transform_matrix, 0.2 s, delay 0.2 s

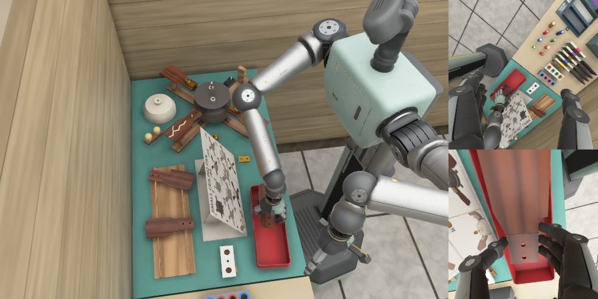R 392 76 98, -1 0 -100, -91 42 0, 49, tips 0 -35 145, 23 32 147, 0 32 147, -23 32 147. L 407 383 498, 0 0 -100, 94 35 0, 126, tips 0 76 145, 23 -74 147, 0 -74 147, -23 -74 147. Base. Camera 803 628 1565, -21 -52 -83, -93 38 0
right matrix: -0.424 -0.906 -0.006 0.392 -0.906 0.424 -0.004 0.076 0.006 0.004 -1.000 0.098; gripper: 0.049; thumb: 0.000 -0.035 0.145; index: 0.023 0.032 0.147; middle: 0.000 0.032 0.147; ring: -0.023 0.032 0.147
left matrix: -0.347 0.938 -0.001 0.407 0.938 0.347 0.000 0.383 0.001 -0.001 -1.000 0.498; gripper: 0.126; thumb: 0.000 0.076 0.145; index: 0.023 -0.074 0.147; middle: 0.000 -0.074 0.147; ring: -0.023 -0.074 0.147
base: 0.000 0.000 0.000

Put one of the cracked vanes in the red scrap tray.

right matrix: -0.335 -0.942 -0.003 0.393 -0.942 0.335 -0.003 0.082 0.004 0.002 -1.000 0.099; gripper: 0.034; thumb: 0.000 -0.019 0.141; index: 0.023 0.024 0.145; middle: 0.000 0.024 0.145; ring: -0.023 0.023 0.145
left matrix: -0.347 0.938 -0.001 0.407 0.938 0.347 0.001 0.383 0.002 -0.001 -1.000 0.499
